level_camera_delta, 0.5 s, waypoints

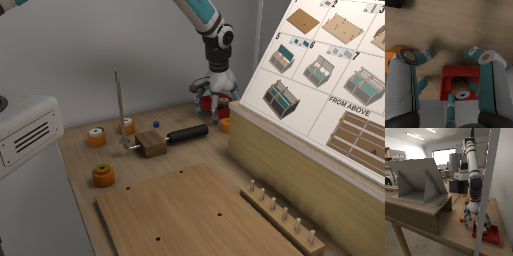R 88 427 967, 7 98 17, 29 -19 94, 104, tips 0 -60 147, 56 -19 147, 29 52 146, -30 52 146, -56 -19 147. Base. Camera 455, 0 45 89, 100 0 0

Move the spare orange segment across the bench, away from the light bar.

R500491500500500500501t500500500i500500500m506497500r494496500l500500500 B500500500
